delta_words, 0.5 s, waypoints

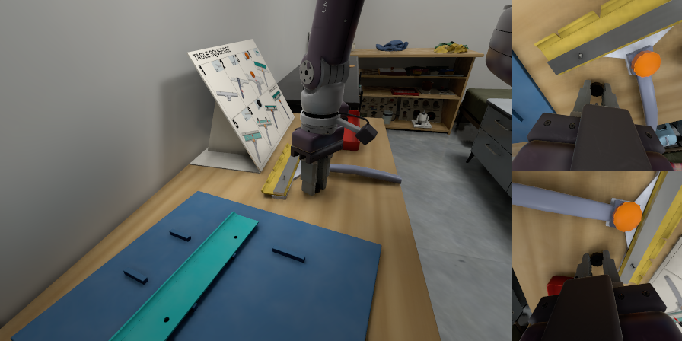R 157 294 617, 1 100 0, -100 1 -5, 24. L 109 297 468, 0 100 0, 79 0 62, 24. Base. Camera 314, -2 48 87, 100 4 0

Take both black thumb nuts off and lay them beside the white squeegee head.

R down 3 tipaway 0 close 6 L right 0 tipaway 0 close 4 B500500500
